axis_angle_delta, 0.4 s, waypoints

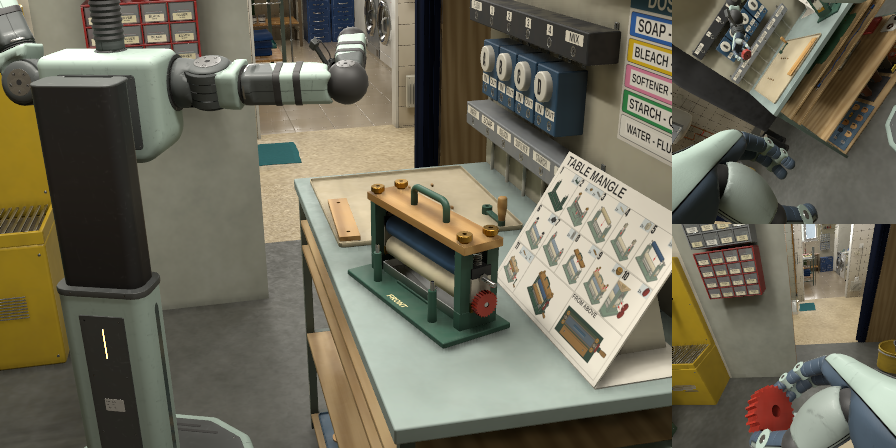R 425 -322 1145, -13 78 -61, 99 7 -12, 36, tips 12 13 104, 20 62 105, 4 61 105, -8 36 47. L 351 320 1143, 2 0 -100, -25 97 -1, 37, tips 13 -14 104, 20 -64 105, 5 -64 105, -9 -34 55. Base. Camera -1559 -811 1605, 91 19 -38, 19 -98 -3

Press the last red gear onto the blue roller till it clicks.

right position: 0.1 0.2 0.0; gripper: 2.2; thumb: 0.3 3.6 -1.2; index: -0.2 -1.9 -0.5; middle: 0.0 -1.8 -0.7; ring: 0.0 0.0 0.0
left position: 0.1 0.2 -0.1; gripper: 3.6; thumb: 0.0 0.0 0.0; index: 0.0 0.0 0.0; middle: 0.0 0.0 0.0; ring: 0.0 0.0 -0.1
base: -1.7 -2.5 -2.4
